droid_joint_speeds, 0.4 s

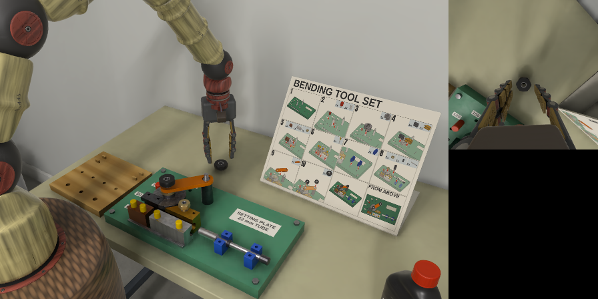R joints -14 31 33 78 0 38 -45, 639 152 60, 0 0 -100, 86 -52 0, 53. Torso joints 274. Base. Camera -3 -655 754, 53 65 -55, 76 -65 -3

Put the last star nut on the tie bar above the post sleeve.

[0.00, 0.09, 0.02, -0.05, 0.00, -0.06, 0.00, 0.60, 0.000, 0.000, 0.000, 0.000]
